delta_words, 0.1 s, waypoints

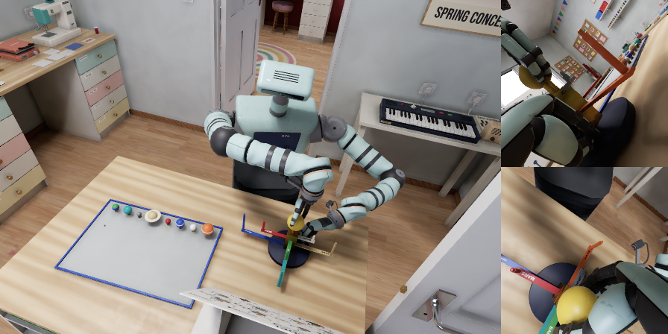R 188 735 578, -33 81 -48, 45 58 68, 44, tips 15 11 104, 21 67 105, 6 68 105. L 234 860 599, -49 83 -25, 75 55 37, 0, tips 13 -40 99, 22 -41 105, 4 -40 103. Base. Camera 888, 4 67 74, 100 -7 0

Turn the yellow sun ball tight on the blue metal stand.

R right 2 near 5 cw 38 close 15t497508499i499494499m499492499 L down 9 near 1 tipaway 1t496504501i500501500m500498502 B500500500
